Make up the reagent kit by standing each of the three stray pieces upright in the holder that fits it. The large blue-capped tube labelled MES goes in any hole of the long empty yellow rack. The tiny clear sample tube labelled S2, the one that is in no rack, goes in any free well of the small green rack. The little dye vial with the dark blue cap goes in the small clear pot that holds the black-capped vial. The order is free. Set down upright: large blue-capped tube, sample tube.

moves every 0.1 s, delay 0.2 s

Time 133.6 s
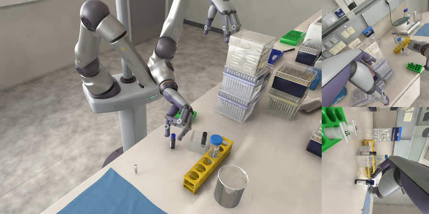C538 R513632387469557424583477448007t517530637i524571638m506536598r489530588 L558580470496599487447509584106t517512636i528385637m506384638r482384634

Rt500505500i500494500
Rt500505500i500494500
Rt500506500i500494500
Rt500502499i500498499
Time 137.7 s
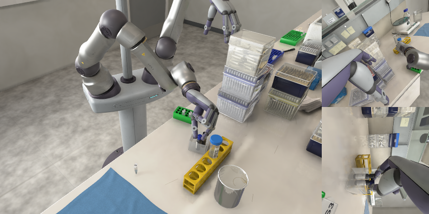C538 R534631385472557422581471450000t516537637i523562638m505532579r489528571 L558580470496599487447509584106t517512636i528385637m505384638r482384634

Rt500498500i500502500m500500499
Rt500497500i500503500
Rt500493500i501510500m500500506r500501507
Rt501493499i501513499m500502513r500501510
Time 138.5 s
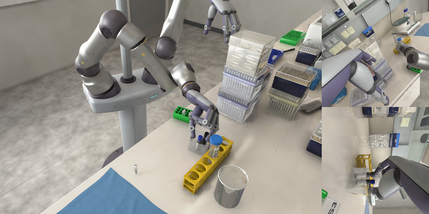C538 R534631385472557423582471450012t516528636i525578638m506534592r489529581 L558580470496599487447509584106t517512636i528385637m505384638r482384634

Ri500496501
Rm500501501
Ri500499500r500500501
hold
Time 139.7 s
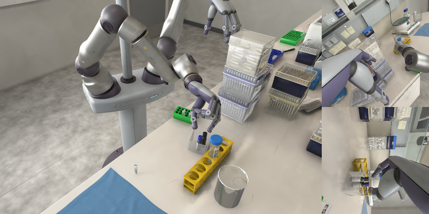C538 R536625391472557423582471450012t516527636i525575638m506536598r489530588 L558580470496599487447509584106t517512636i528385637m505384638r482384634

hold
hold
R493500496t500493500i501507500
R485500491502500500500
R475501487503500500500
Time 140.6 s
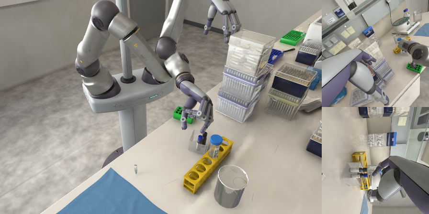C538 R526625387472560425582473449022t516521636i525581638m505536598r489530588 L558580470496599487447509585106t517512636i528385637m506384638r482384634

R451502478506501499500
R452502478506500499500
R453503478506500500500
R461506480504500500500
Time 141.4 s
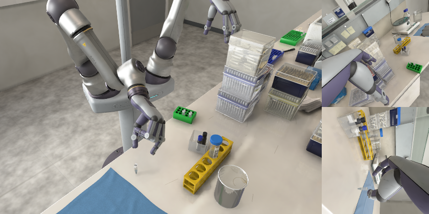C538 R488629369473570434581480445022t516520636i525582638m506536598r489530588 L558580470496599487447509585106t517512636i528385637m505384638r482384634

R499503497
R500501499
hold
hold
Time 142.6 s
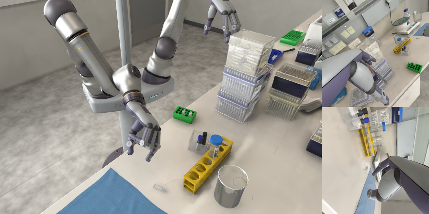C538 R486631366473571435581481445022t516520636i525582638m506536598r489530588 L558580470496599487447509585106t517512636i528385637m506384638r482384634

R494474511500501500500t500511500i499489500 L499481517500497500500
R491468512500501502500t500503500i500497500m500499499r500500499 L506481524500494501500
R482467504500504505500i500499500m500500501r500501500 L521489531500490502500
R471472492500507508500t500502500i500498500 L534500534501485502500
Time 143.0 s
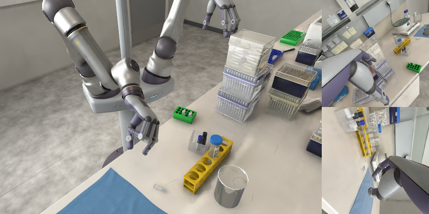C538 R485625369472571435581481445011t516528636i524574638m505536598r489530588 L557575474496599487446509583106t517512636i528385637m506384638r482384634

R463480484502508511500t500503500m500500501 L540505535501483502500
R460488480504509513500 L540506534501483502500
R460494481505509514500t500501500i500498500m500500499r500499500 L541508533502483501500
R459499484507509514500t500505499i499494498m500499497r500499497 L540511529502484501500
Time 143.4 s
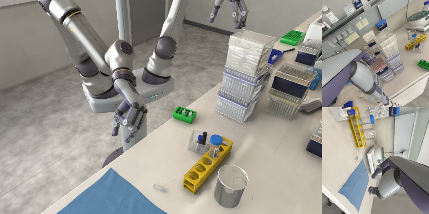C538 R472613367459568439578490438008t517530636i524571638m506536599r489531588 L569573489496599486430507571106t517512636i528385637m506384638r482384634

R459503487510508513500t500499500i500499500m500500499r500499500 L534517516501489501500
R461505490512506512500t500503499i500497499m500500499r500500499 L525522503500494500500
R464508494514504512500t500499501i500503501m500501502r500500502 L517521497
R467510498515503511500t500501500i500499500m500500501r500501500 L510515496
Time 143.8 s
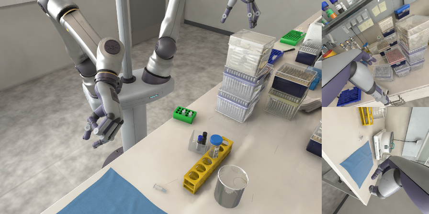C538 R454612360439564452569513429002t517533636i524567637m505536597r489530587 L586578501496599487416503554106t517512636i528385637m506384638r482384634

R471512502516501509500t501505499i500496499m500499497r500499497 L505508497
R474514504518499507500t500500501i500502501m500500501r500500501 L502504499
R479515506518498505500m500500501r500500501
R483515508518496503500m500501502
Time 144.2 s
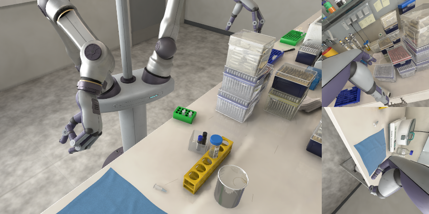C538 R440615360429562467563536431003t517533636i524568638m506536598r489531588 L591584500496599487415503552106t517512636i528385637m506384638r482384634

R488514510518494501500t500499500
R492515510518493499500
R496514509517492497500
R499513509516491496500
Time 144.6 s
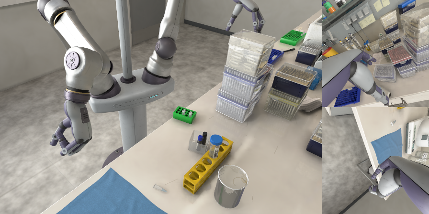C538 R431621363426565480563556447004t517533637i524570638m506536598r489530588 L591585500497599487415504552106t517512636i528385637m505384638r482384634

R502513509514490494500
R504512509513489493500
R508511508512488491500
R510510508511488490500
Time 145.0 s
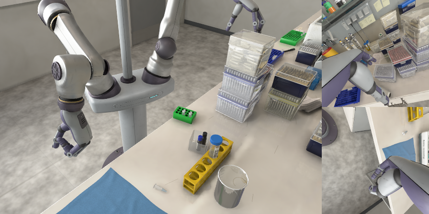C538 R431629368433573488573563474004t517533637i524570639m506537598r489530588 L591585500497599487415504552106t517512636i528385637m506384638r482384634

R511508506510488490500
R514506505508487489500
R516506504507487488500
R517504504506487487500
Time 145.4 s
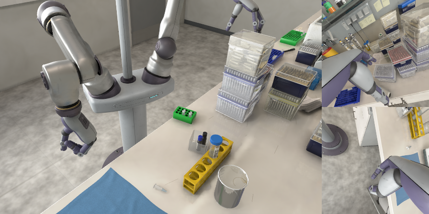C538 R435633372446583490584554499004t517533637i524570639m506537598r489530588 L591585500497599487415504552106t517512636i528385637m505384638r482384634

R517503502504488487500
R518502501503488486500
R519501500502488486500
R519499499500488486500
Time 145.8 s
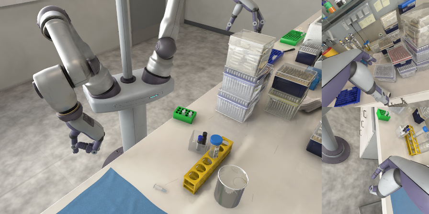C538 R444635373465593488591537520004t517533637i524570639m506537598r489530588 L591585500497599487415504552106t517512636i528385637m505384638r482384634

R520497498499488485500
R521496497498488485500
R520495497497489485500
R520495496497490485500
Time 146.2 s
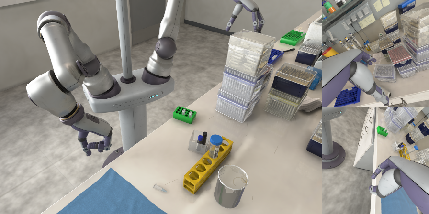C538 R453635373489598484591517538004t517533637i524570639m505537598r489530588 L591585500497599487415504552106t517512636i528385637m506384638r482384634

R520494495496490485500
R520492494494490485500
R519491494493490485500
R519491493493491485500
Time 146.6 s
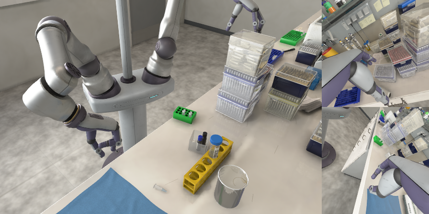C538 R464633371514597479585499552004t517533637i524570639m506537598r489530588 L591585500497599487415504552106t517512636i528385637m505384638r482384634

R518490492493492485500
R518489492492492485500
R517489491491492485500
R516488491491493485500
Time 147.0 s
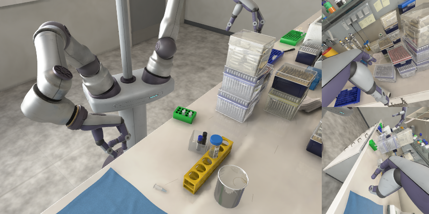C538 R473628367539588472575487565004t517533637i524570639m506537598r489530588 L591585500497599487415504552106t517512636i528385637m506384638r482384634

R516490490490494485500
R516493488490495486500
R514508484492496489500
R514523481495497493500
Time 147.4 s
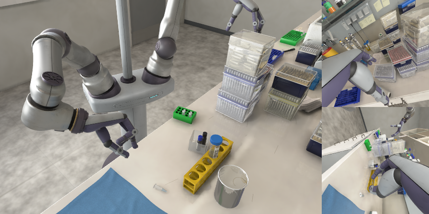C538 R482622363560572466564482575004t517533637i524570639m505537598r489530588 L591585500497599487415504552106t517512636i528385637m505384638r482384634

R513532482
R512533485499500499500
R511526489
R511516492
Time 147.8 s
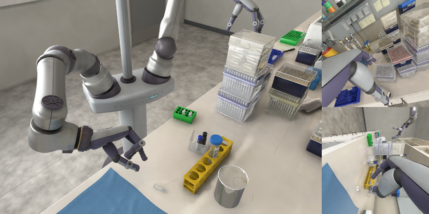C538 R488629355569562464558481579004t517533637i524570639m506537598r489530588 L591585500497599487415504552106t517512636i528385637m505384638r482384634

R508507496
R504504498
hold
hold
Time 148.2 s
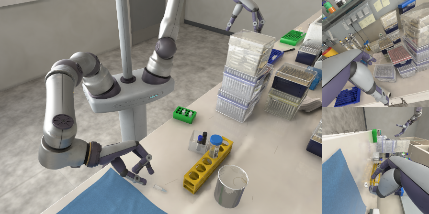C538 R493637352570562463558481579004t517533637i524570639m505537598r489530588 L591585500497599487415504552106t517512636i528385637m506384638r482384634

hold
R505505497500500499500
R510510495
R511511495500500499500
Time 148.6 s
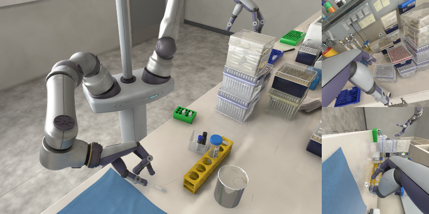C538 R493638352570562463559481579004t517533637i524570639m506537598r489530588 L591585500497599487415504552106t517512636i528385637m505384638r482384634

R509507495
R508506496
R506505497
R504504498
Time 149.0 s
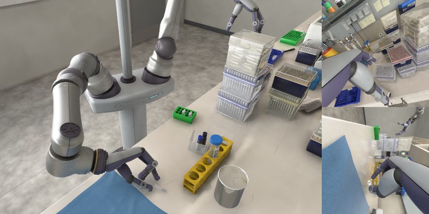C538 R497641350570561463558480579004t517533637i524570639m506537598r489530588 L591585500497599487415504552106t517512636i528385637m505384638r482384634

hold
hold
hold
R500502499500501500500t500505500i499494500
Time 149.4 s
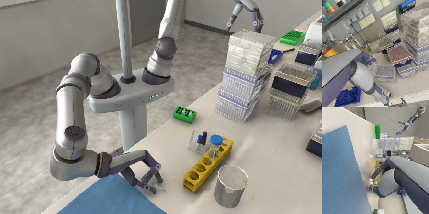C538 R499643348570561463558480579004t516533637i524570639m506537598r489530588 L591585500497599487415504552106t517512636i528385637m505384638r482384634

R500503499
Rt501505500i500493499
Rt501505500i499493499
Rt501505500i499493499
Rt501505500
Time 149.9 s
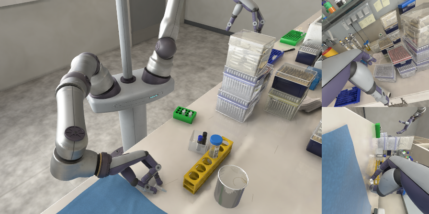C538 R499643348570560462559480578000t516536637i524565639m506537599r489530588 L591585500497599487415504552106t517512636i528385637m506384638r482384634

Rt501506500i500494500
Rt501504499i500497499
Rt501506498i500496498m500498496r500499497
Rm500498495r500499495
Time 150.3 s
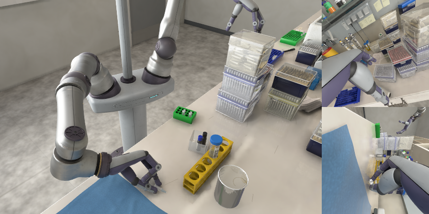C538 R499643348570560462559480578000t516538638i523561639m506538599r489530588 L591585500497599487415504552106t517512636i528385637m506384638r482384634

Rt500508498i499493498m500498495
R500497500m500498495r500499496
R500491500
R501486502500499501500
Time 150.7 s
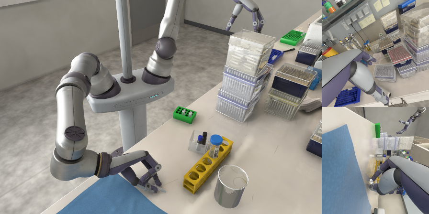C538 R499643348570560462559480578000t516539637i523560638m505537597r489530584 L591585500497599487415504552106t517512636i528385637m505384638r482384634

R503485505499498502500
R507488511497494505500m500498496r500500498
R510492519495491509500
R511496524494489511500
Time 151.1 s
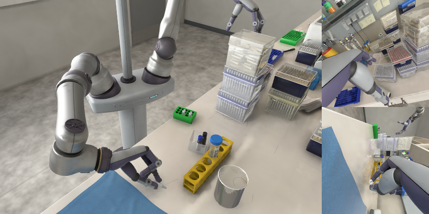C538 R500638349570561463558481579000t516538638i523559639m506537595r489529582 L591585500497599487415504552106t517512636i528385637m506384638r482384634

R510496526494488512500
R509496525494487512500
R507495525494487512500
R506496525494487512500m500498497
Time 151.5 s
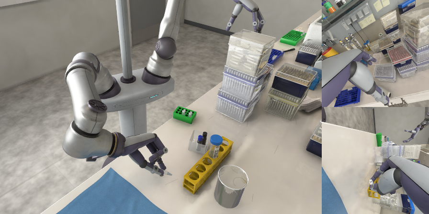C538 R504636359565569468546497589000t516538638i523559639m505536593r489529580 L591585500497599487415504552106t517512636i528385637m506384638r482384634

R506495525493487512500
R506495525493487512500
R505495525494487512500
R505495524494488512500
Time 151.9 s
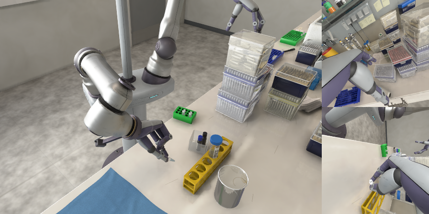C538 R506634370558577473527513595000t516538638i523559639m505535592r489529580 L591585500497599487415504552106t517512636i528385637m506384638r482384634

R505496525494488512500
R506496526494487512500
R505495525494487512500
R506495525494487512500
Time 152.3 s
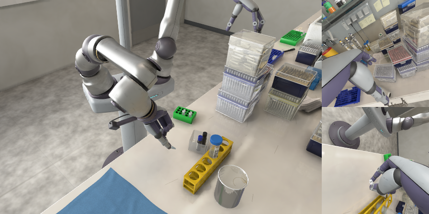C538 R508633382549584475505526597000t516538638i523559639m506535591r489529580 L591585500497599487415504552106t517512636i528385637m505384638r482384634

R506496524494487512500
R506496524494488512500
R506495524493488512500
R506495525493487511500
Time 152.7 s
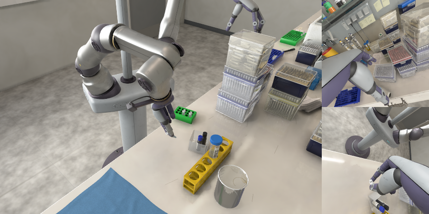C538 R510631391539589476483533593000t516538638i523559639m505535591r489529580 L591585500497599487415504552106t517512636i528385637m505384638r482384634

R506496524493487511500
R506496524493487512500
R506495524494487512500
R505495523494488511500
